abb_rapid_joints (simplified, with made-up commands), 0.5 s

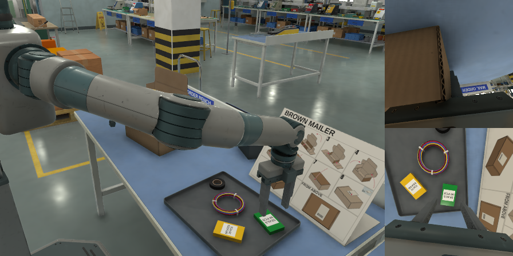R joints 80 76 -99 71 -86 72 -78, 520 -708 78, 1 1 -100, 95 -30 0, 74. L joints 56 34 -95 115 2 -83 94, 632 133 29, 78 4 -63, -3 100 2, 10. Torso joints 753. Base. Camera -146 -1063 684, 61 67 -43, 74 -67 1
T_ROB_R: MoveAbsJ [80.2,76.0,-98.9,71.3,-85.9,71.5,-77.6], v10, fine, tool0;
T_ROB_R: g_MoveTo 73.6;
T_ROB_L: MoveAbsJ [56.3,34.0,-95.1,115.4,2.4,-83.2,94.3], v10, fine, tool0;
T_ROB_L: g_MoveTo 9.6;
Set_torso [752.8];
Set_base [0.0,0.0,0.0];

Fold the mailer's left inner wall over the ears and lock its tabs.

T_ROB_R: MoveAbsJ [80.4,75.8,-98.8,71.0,-85.8,71.8,-77.7], v10, fine, tool0;
T_ROB_L: MoveAbsJ [55.0,31.3,-98.9,112.3,-6.6,-87.3,92.4], v40, fine, tool0;
T_ROB_L: g_MoveTo 31.6;
Set_torso [751.2];
Set_base [0.0,-0.1,0.0];
